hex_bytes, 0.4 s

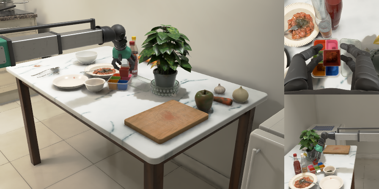R -90 477 1485, 9 83 55, 99 0 -16, 45, tips 18 -30 147, 18 30 147, -18 31 147, -18 -31 147. Camera 588, 0 40 92, 100 0 0

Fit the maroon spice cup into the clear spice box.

707800979800800800A4D80080080080080080080080080080080E7FF
